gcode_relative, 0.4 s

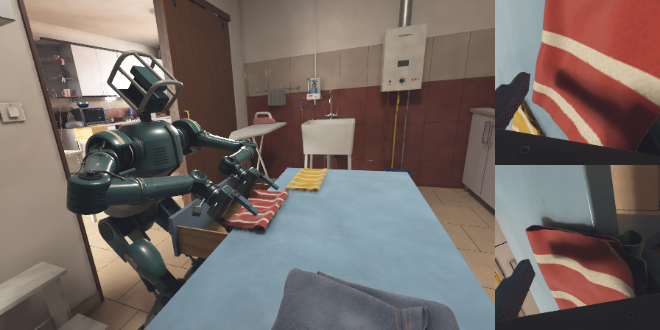R 532 -169 806, 81 0 -59, -59 0 -81, 95. L 533 50 804, 82 0 -57, -57 1 -82, 95. Base. Camera 837 -788 1172, -40 88 -25, 91 40 -8

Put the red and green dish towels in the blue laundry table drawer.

T1 G91 G1 X-7.3 Y0.6 Z8.2
T2 G91 G1 X-9.3 Y-0.3 Z8.2
